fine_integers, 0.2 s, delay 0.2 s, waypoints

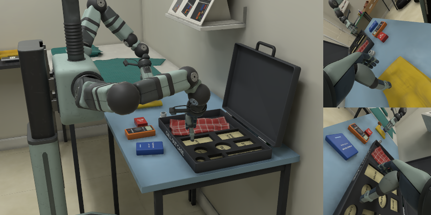R 387 -328 899, 0 1 -100, 24 97 0, 81, tips 12 -11 103, 17 87 105, 4 89 105, -10 90 102. L 377 210 877, 0 0 -100, -1 100 0, 62, tips 13 -2 105, 18 -76 105, 3 -76 105, -10 -77 102. Base. Camera -72 -1476 1484, 28 89 -37, 95 -31 -2
38720,-32771,89886,-3780,-31132,-79,8060,1248,-1091,10296,1749,8747,10479,383,8945,10549,-1025,9016,10197,37748,21032,87713,168,-31413,53,6175,1284,-165,10469,1758,-7583,10521,290,-7618,10513,-1014,-7677,10243,0,0,0

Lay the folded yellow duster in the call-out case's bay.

38724,-32773,89883,-3779,-31130,-82,8060,1243,-1130,10309,1761,8883,10392,301,8979,10538,-1018,9016,10167,37432,21273,85646,170,-31403,63,5077,1290,-797,10468,1758,-7083,10521,290,-7118,10513,-1013,-7138,10243,2,48,5
